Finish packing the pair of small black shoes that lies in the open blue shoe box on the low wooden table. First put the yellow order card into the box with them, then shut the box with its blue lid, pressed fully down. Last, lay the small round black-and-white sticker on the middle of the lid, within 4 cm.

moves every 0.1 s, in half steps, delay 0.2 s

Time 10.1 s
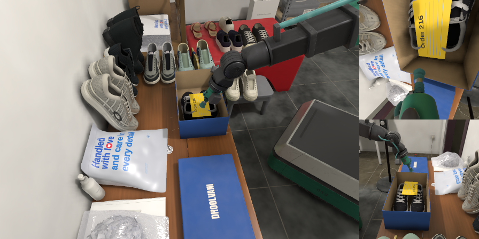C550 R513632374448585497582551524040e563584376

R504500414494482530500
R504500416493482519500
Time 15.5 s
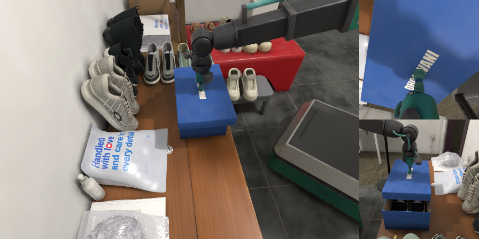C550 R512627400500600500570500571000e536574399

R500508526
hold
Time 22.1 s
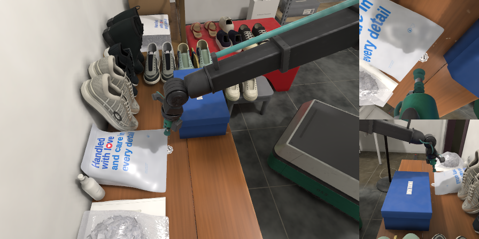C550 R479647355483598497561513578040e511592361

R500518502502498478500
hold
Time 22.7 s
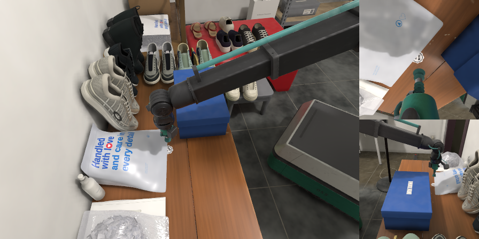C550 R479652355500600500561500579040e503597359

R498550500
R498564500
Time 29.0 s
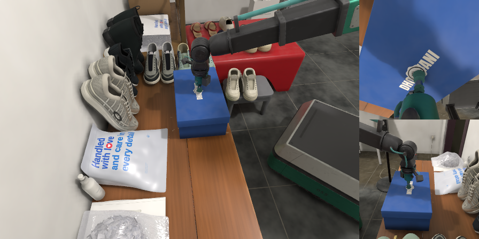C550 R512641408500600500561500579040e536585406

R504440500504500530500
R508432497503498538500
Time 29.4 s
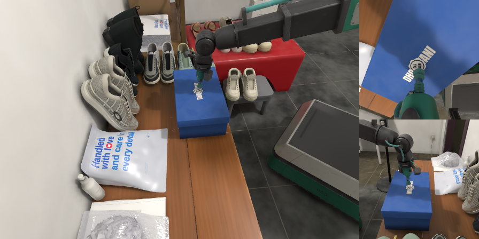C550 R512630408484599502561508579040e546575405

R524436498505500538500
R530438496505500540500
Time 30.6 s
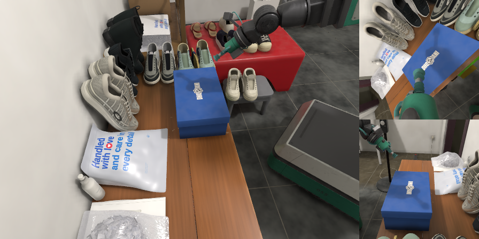C550 R525601407427568507545539581040e585563401

hold
hold
hold
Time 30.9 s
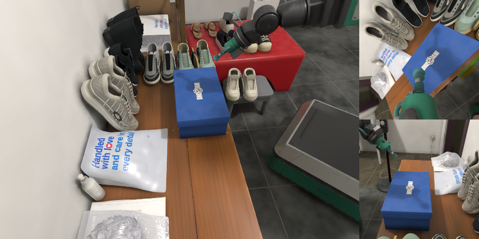C550 R526601407428569507545538581040e585563401

hold
hold
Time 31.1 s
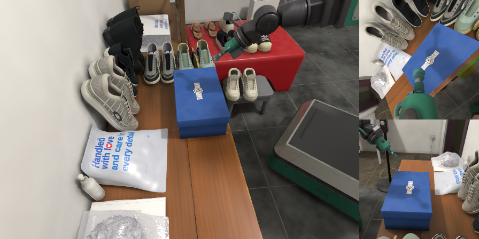C550 R526601407428569507545538581040e585563401

hold
hold
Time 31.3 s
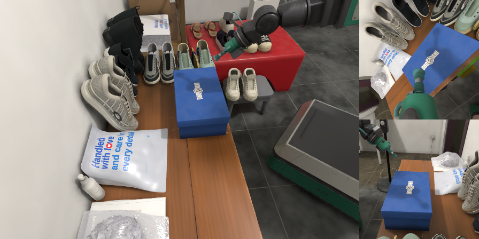C550 R526601407428569507545538581040e585563401

hold
hold
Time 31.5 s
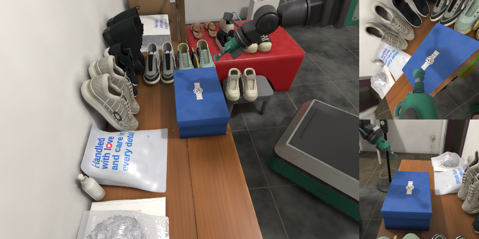C550 R526601407428569507545538581040e585563401

hold
hold
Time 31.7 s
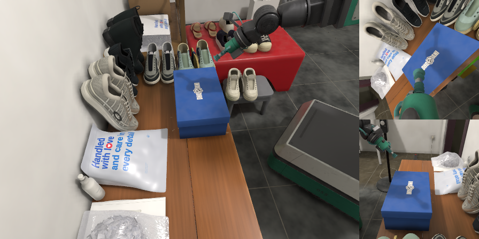C550 R526601407428569507545538581040e585563401

done
